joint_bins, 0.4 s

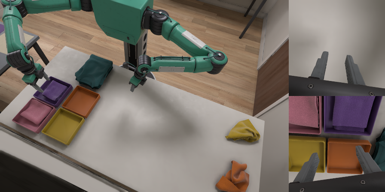R joints 102 40 -103 88 -75 81 -59, 647 -213 209, -3 12 -99, -97 -25 0, 73. L joints 85 71 -85 135 86 -77 -34, 433 254 182, 15 -20 -97, -97 14 -18, 34. Torso joints 609. Base. Camera 934 502 1049, -47 -17 -86, -40 92 4

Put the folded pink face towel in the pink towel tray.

114 142 136 103 142 122 106 176 128 128 128 128 128 128 128 79 128 128 128 128
